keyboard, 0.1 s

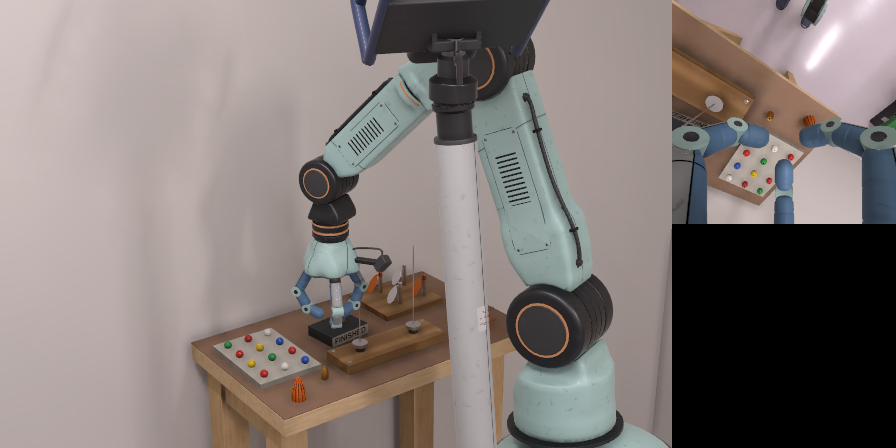R -24 805 1628, 0 100 0, -79 0 -62, 32, tips 0 -24 132, 21 12 133, -21 12 133. Base. Camera 937, -1 36 93, 100 2 0

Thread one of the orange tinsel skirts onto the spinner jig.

> a13 f15 s7 x1
